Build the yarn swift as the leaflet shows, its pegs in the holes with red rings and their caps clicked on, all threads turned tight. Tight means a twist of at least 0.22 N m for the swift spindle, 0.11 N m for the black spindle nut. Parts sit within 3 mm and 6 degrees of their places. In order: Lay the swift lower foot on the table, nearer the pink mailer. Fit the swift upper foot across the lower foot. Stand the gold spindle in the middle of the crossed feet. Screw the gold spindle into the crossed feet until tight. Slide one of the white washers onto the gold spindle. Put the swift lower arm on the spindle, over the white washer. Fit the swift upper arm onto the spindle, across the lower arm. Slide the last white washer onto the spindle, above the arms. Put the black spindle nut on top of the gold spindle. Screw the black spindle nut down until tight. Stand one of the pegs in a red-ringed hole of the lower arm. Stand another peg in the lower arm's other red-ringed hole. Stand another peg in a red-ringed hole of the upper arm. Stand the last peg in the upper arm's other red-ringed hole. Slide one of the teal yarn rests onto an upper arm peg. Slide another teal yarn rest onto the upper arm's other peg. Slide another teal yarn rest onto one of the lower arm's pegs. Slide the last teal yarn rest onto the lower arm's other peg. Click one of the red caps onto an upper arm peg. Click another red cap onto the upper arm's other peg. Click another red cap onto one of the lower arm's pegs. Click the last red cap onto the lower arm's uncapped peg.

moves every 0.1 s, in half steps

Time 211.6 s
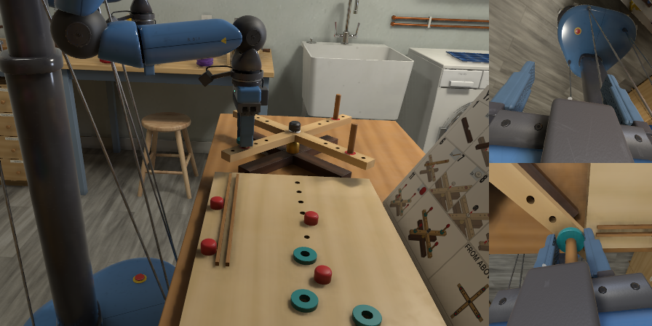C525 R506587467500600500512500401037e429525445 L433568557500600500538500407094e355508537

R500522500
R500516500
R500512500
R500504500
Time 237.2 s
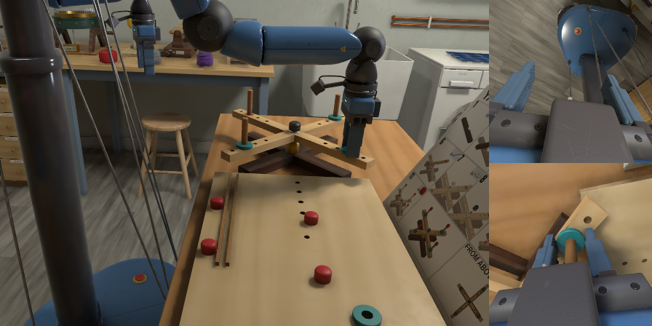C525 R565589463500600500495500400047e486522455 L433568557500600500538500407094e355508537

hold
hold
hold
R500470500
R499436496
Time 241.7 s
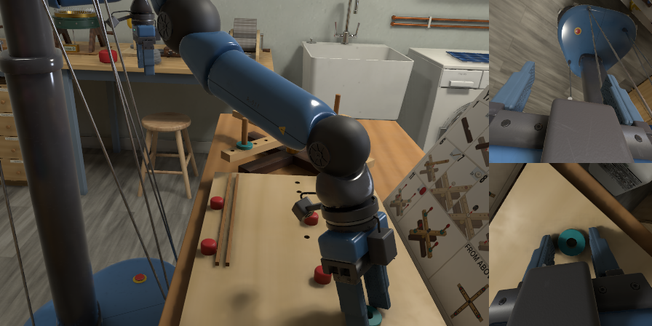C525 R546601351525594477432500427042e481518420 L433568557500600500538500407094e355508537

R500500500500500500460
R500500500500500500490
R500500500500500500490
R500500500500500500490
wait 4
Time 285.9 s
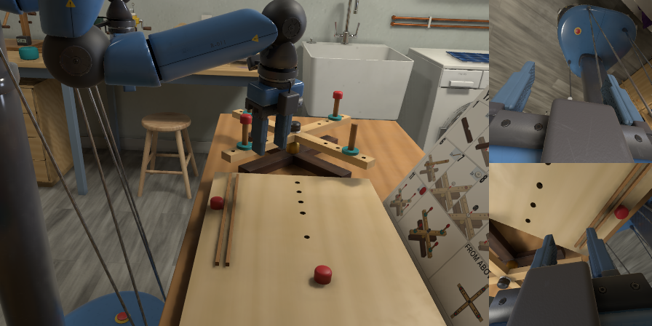C525 R517576428497599510421504439048e442528405 L429568512500600500538500407094e352508491

R533528385494470495500
R533528385492470496500
R533526385492472496500
R535526384492472496500
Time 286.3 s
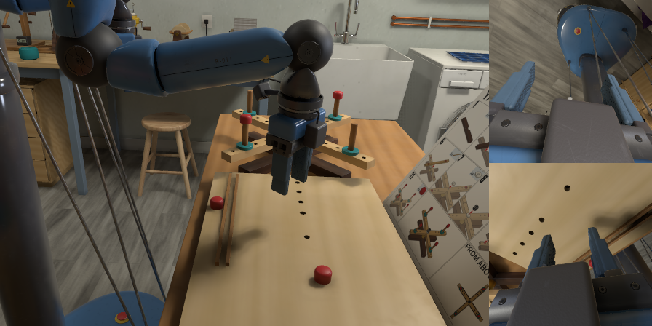C525 R525582403498600506437504423048e447529407 L429568512500600500538500407094e352508491

R533526385492470496500
R533526388493470497500
R530524397493474497500
R523518419493480497500
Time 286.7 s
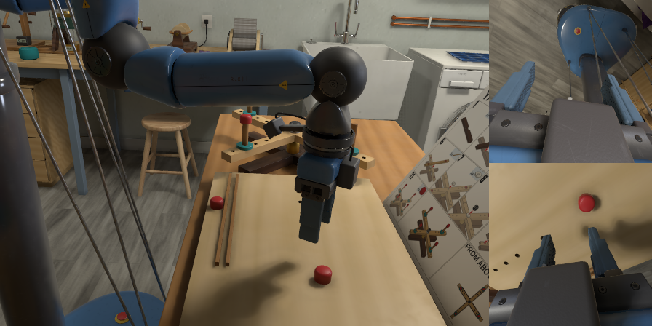C525 R532588379499600502455502411048e457528404 L429568512500600500538500407094e352508491

R516512444494486499500
R509506471497492500500
hold
hold
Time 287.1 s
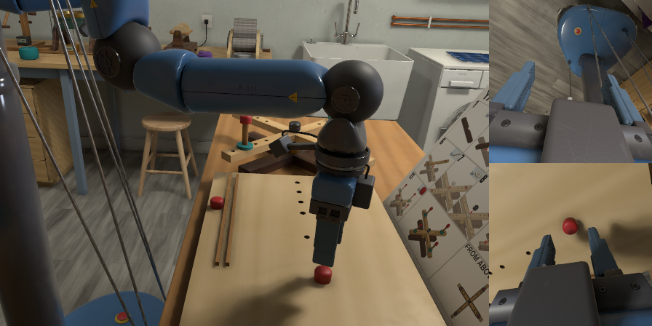C525 R534589371500600501461500408048e461528402 L429568512500600500538500407094e352508491

hold
hold
hold
R500518500
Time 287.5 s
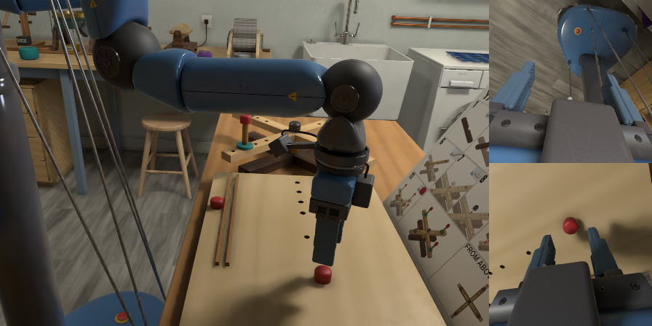C525 R534589371500600500461500408048e461528402 L429568512500600500538500407094e352508492

R498538501
R498546501
R501544502
R500534500
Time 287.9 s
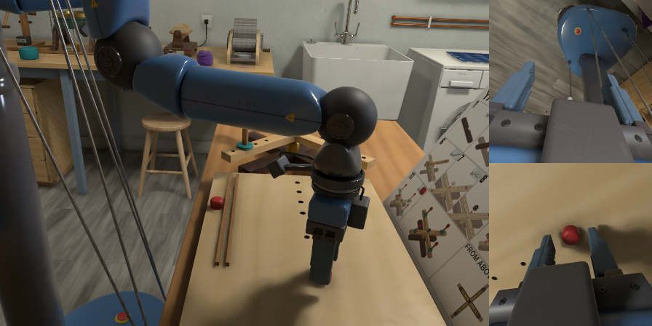C525 R534599371500600500461500408048e461528402 L429568512500600500538500407094e352508492

R500524500
R500512500
hold
hold
R500500500500500500460
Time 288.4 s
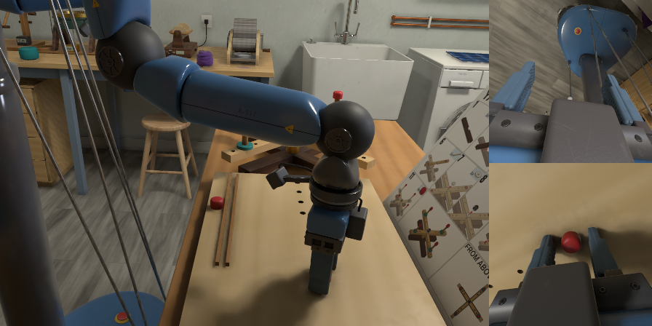C525 R534602371500600500461500408048e462528402 L429568512500600500538500407094e352508492

R500500500500500500460
R500498500500500500460
R500498500500500500460
R500500500500500500469
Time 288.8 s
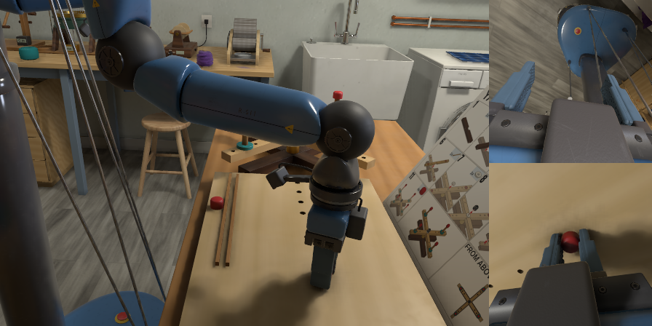C525 R534602371500600500461500408025e462528402 L429568512500600500538500407094e352508492

hold
hold
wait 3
R504474509500498500500
R510446525500494500500
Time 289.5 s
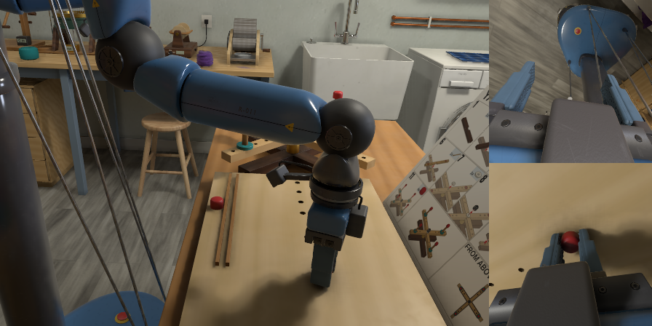C525 R534600372500600500462500408024e461528402 L429568512500600500538500407094e352508492

R518434553500488500500
R529434582500482500500
R537440599500478500500
R540448607501478502500
